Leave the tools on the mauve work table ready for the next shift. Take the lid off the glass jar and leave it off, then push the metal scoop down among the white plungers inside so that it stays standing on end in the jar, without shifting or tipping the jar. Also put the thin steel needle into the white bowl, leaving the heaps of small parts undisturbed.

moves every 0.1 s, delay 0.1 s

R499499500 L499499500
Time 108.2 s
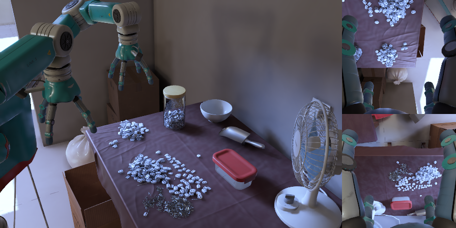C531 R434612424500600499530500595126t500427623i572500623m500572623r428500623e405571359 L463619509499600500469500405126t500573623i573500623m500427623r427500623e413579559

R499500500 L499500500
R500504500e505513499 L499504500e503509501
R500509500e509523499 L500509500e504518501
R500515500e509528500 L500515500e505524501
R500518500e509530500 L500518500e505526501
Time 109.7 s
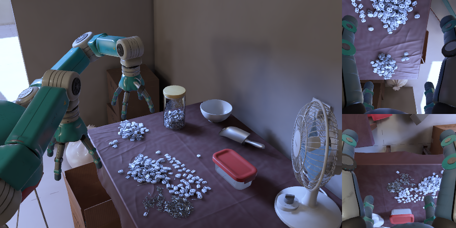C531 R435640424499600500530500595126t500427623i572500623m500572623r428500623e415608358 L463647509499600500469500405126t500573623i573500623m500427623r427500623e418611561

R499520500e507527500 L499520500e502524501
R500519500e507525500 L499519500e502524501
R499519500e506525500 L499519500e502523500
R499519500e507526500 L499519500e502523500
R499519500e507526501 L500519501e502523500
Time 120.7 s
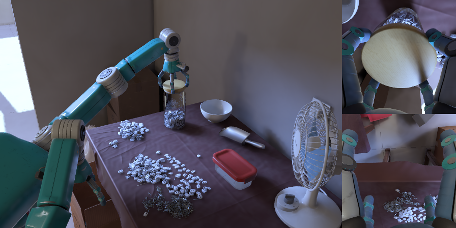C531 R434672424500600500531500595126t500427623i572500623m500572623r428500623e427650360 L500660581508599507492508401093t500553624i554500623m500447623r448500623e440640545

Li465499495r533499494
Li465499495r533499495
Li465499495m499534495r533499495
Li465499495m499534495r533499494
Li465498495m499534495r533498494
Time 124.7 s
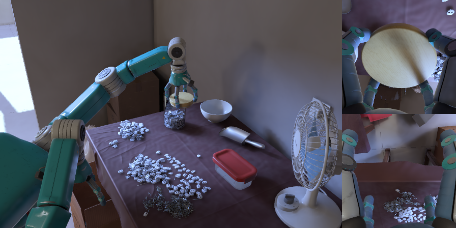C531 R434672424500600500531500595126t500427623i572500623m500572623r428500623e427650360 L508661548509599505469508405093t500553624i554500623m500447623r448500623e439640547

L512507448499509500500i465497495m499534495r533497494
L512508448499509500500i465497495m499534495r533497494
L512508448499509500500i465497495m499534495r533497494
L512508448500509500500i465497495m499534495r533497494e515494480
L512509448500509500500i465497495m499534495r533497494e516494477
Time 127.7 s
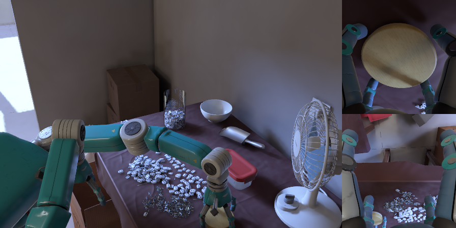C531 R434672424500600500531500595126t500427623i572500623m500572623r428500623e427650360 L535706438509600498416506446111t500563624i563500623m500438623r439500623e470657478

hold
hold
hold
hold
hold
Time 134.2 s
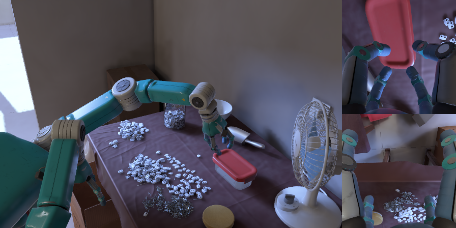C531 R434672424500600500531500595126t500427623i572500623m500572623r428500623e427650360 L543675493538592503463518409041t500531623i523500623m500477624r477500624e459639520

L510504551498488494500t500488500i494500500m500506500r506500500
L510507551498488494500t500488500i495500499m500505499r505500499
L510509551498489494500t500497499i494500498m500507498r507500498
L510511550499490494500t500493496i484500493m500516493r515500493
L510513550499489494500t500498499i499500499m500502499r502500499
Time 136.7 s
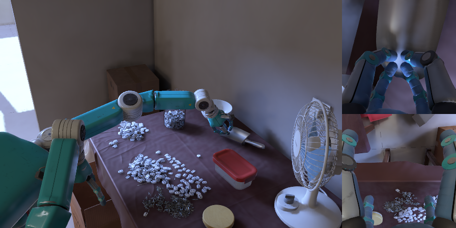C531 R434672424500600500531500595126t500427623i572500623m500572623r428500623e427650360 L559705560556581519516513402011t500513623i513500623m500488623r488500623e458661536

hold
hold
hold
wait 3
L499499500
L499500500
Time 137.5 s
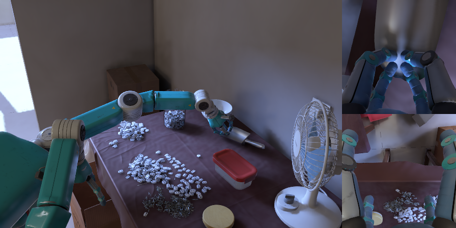C531 R434672424500600500531500595126t500427623i572500623m500572623r428500623e427650360 L558705560555581519516513402011t500513623i513500623m500488623r488500623e458661536

hold
L500500500
L493501499499498500500
L481501495499495500500
L472500494500492500500r496500502
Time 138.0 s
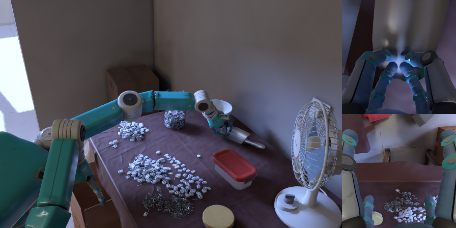C531 R434672424500600500531500595126t500427623i572500623m500572623r428500623e427650360 L557706560555581520517512402011t500513623i513500623m500488623r490500622e457660537

L469500493500491500500r495500502
L469500493499491500500m500499500r494500502
L469500493499491500500
L468501494500491500500r493500502
L468501494500491500500r492500503
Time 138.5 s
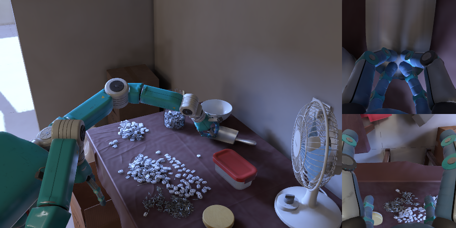C531 R434672424500600500531500595126t500427623i572500623m500572623r428500623e427650360 L542706556552581528532512406012t500513623i513500623m500488623r491500622e443653550

L469500494500491501500
L469500494499492501500r491500504
L468501495499494500500r491500503
L468501495500495500500m500498501r491500503
L469500495500495501500m500499501r491500503
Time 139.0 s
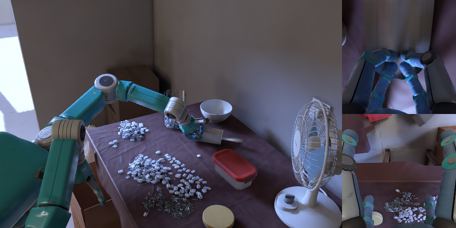C531 R434672424500600500531500595126t500427623i572500623m500572623r428500623e427650360 L525706553548581535545511412012t500513623i513500623m500488623r489500623e431652557

L469501496500495501500r490500504
L468501496500496501500r489500504
L467501496500496501500r488500504
L468500496500496501500
L468501495500496501500r487500505
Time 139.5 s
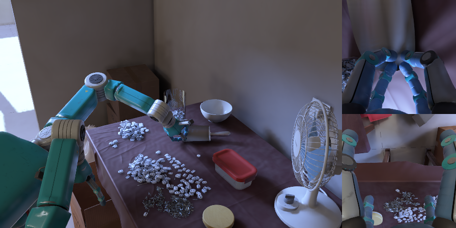C531 R434672424500600500531500595126t500427623i572500623m500572623r428500623e427650360 L508706550545581539552511416013t500513623i513500623m500487624r490500622e421653563

L469501495500496501500
L471501496500496501500r487500505
L478501498
Lr487500505
Lr487500505
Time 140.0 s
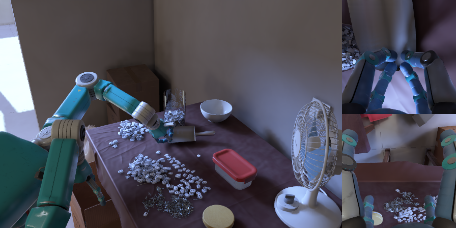C531 R434672424500600500531500595126t500427623i572500623m500572623r428500623e427650360 L493706547543580542558511419013t500513623i513500623m500487624r489500622e411654566

hold
Lr486500505
L498502501
L500495500
L500489501499499501500r485500505
L505480502497498502500
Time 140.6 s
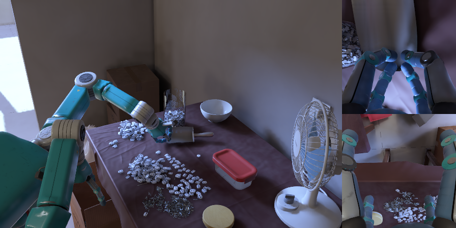C531 R434672424500600500531500595126t500427623i572500623m500572623r428500623e427650360 L493704547542581541558512419013t500513623i513500623m500487624r484500625e411654566

L513469502495497504500r493500502
L525468501493496506500t500508500i508500500m500493500r497500498
L538476501491495508500t500516500i517500500m500484500r494500496
L546486502491494509500t500523499i524500500m500477499r487500496
L550493502491493509500t500519500i521500500m500479500r486500498
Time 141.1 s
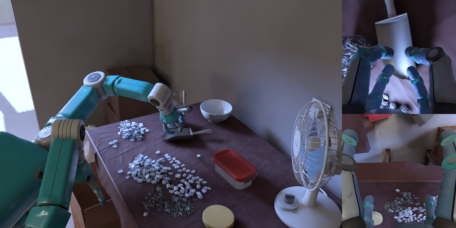C531 R434672424500600500531500595126t500427623i572500623m500572623r428500623e427650360 L506692548530590533563508423033t500524624i523500623m500478624r473500624e422652562

L547496502491494507500
L540497503492495506500t500505500e541497467
L535498504494495505500e539498464
L529497503495496504500
L521498502496497503500
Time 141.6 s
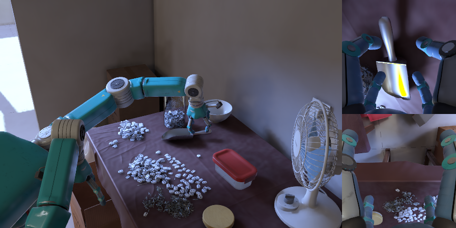C531 R434672424500600500531500595126t500427623i572500623m500572623r428500623e426650360 L529691548514597522569506428066t500540623i540500623m500460623r460500623e448650543

L516497503497498502500
L515498502498498502500
L509499501498498501500
hold
L499497503
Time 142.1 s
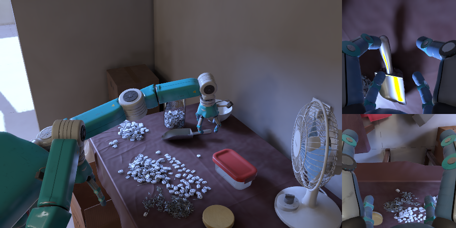C531 R434672424500600500531500595126t500427623i572500623m500572623r428500623e426650360 L536691548509598517571505430066t500540623i540500623m500460623r460500623e462653525

hold
L500499500
hold
hold
hold
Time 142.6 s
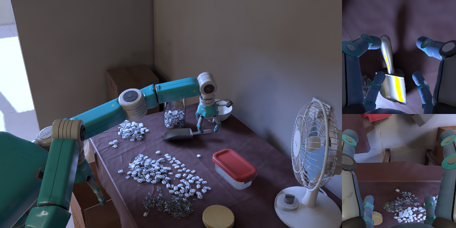C531 R434672424500600500531500595126t500427623i572500623m500572623r428500623e427650360 L536691548509598517572505430066t500540623i540500623m500460623r460500623e462653525

hold
L497503512503496500500
L495509522505492500500
L496515519505493500500
L497519512503496500500
L498520506
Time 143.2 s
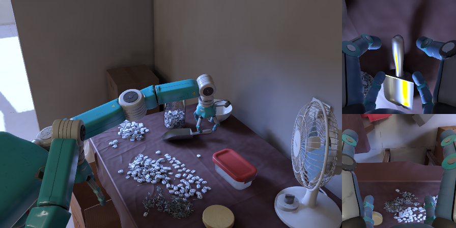C531 R434672424500600500531500595126t500427623i572500623m500572623r428500623e427650360 L535695555508597523577509437066t500540623i540500623m500460623r460500623e461655528

L499519502
L500511500
L500502500500500499500
hold
Lt500496500i496500500m500505500r504500500
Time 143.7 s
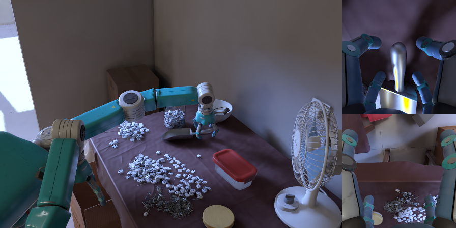C531 R434672424500600500531500595126t500427623i572500623m500572623r428500623e427650360 L535703557508597524578509438066t500540623i540500623m500460623r460500623e460658532

Lt500488500i488500500m500512500r512500500
Lt500488500i488500500m500513500r512500500
Lt500488500i488500500m500513500r512500500
Lt500488500i488500500m500513500r513500500
Lt500492500i488500500m500506500r511500500
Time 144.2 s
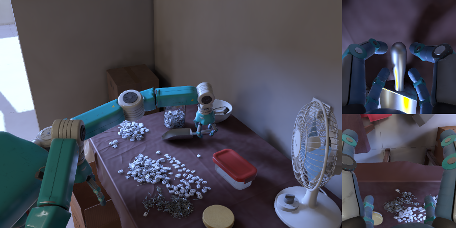C531 R434672424500600500531500595126t500427623i572500623m500572623r428500623e427650360 L535703557508597524578509438041t500527623i528500623m500473624r472500623e460657532

Lt500494500i495500500m500507500r506500500
Lt500495498i494500497m500508497r506500497
Lt500487493i482500490m500520489r518500490
Lt500480488i472500483m500529482r527500483
Li472500483m500529482
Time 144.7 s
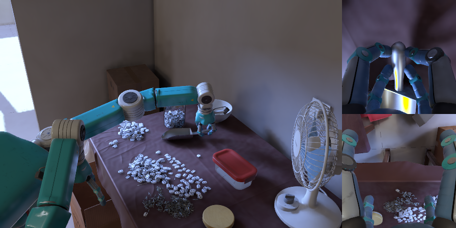C531 R434672424500600500531500595126t500427623i572500623m500572623r428500623e427650360 L535703557508597524578509438026t500519623i521500623m500480623r481500623e460657532

Lt500480489i470500482m500530481r527500483
Lt500481489i470500481m500530480
L499496500r528500483
L499493500
L498489500
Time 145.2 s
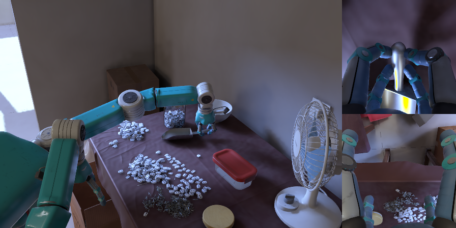C531 R434672424500600500531500595126t500427623i572500623m500572623r428500623e427650360 L535702557508597524578509438024t500518622i521500623m500481623r482500622e460657532

L497486500
L496481499
L495480499
L496486499
hold
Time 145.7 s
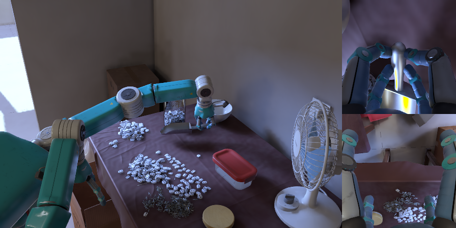C531 R434672424500600500531500595126t500427623i572500623m500572623r428500623e426650360 L533694556508597524578509438024t500518622i521500623m500481623r482500622e459654532

L500498500500500501500
hold
hold
L497488499499502495500m501531480
L495477497497504489500m501531480
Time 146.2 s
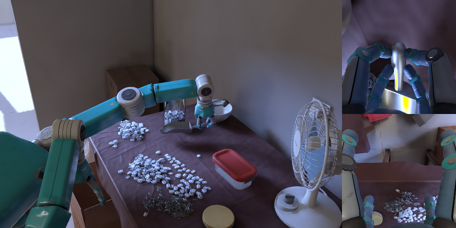C531 R434672424500600500531500595126t500427623i572500623m500572623r428500623e427650360 L534694556508597524578509438024t500518622i521500623m500481623r482500622e459654531

L492470496496504485500m501531480
L493469494496505483500i469499480m501531480
L494468494496506483500m501531480
L493467495496506484500m502531479
L493468495496505484500i469499480m502531479
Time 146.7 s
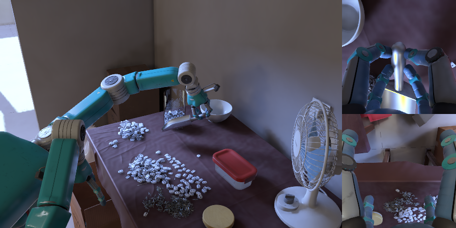C531 R434672424500600500531500595126t500427623i572500623m500572623r428500623e427650360 L531678553539591515570482431023t500518622i521500623m500481623r482500622e442648548

L494468495496505483500i469499480m502531479
L494468496495506483500i469499480m502531479
L494468497495507484500i469499480m502531479
L494469499496507484500i469499480m502531479
L494469501495507484500i469499480m502531479
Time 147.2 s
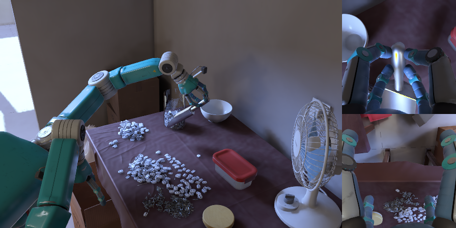C531 R434672424500600500531500595126t500427623i572500623m500572623r428500623e427650360 L529662551564577504554458427023t500518622i521500623m500481623r482500622e429649558

L493468504495507484500i469499480m502531479r527499483
L494468506495508485500i469499480m502531479r527499483
L494469509495509485500i469499480m502531479r527499483
L494469512494510485500i469499480m502531479r527499483
L494469513494510486500i469499480m502531479r527499483e493506504
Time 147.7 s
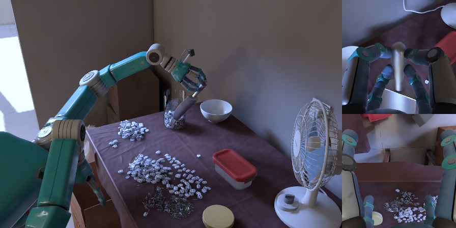C531 R434672424500600500531500595126t500427623i572500623m500572623r428500623e427650360 L527644553585551484524437426023t500518622i521500623m500481623r482500622e419651563

L495470513494510486500i469499480m502531479r527499483e497505502
L495470514494510486500i469499480m502531479r527499483e500503501
L494470515495510486500i469499480m503531479r527499483
L492470515495510485500i469499480m503531479r527499483
L489474518495510486500i469499480m503531479r527499483
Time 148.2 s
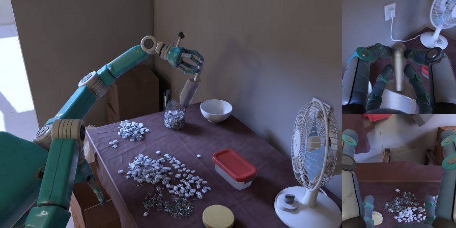C531 R434672424500600500531500595126t500427623i572500623m500572623r428500623e426650360 L524627560590524463491427432023t500518622i521500623m500481623r482500622e417653564

L480478524495510486500i469499480m503531479r527499483
L470483529495510487500i469499480m503531479r527499483
L463492533495508489500i469499479m503531479r527499483
L461498532496506491500t501481489i469499479m503531479r527499483
L465500527498505493500t501481489i469499479m503531479r527499483
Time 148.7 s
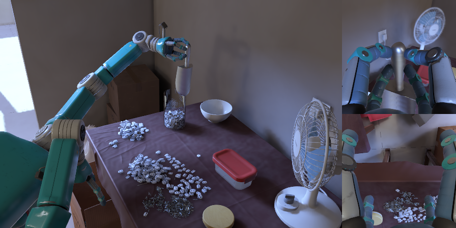C531 R434672424500600500531500595126t500427623i572500623m500572623r428500623e427650360 L512619573585501448465426442023t500518622i521500623m500481623r482500622e416654565

L473500520499504495500t501481489i469499479m503531479r527499483
L486499510499502497500t501481489i469499479m503531479r527499483
L495498503t501481489i469499479m503531479r527499483
Li469499479m503531479r527499483
Li469499479m503531479r527499483
L499500500i469499479m503531479r527499483
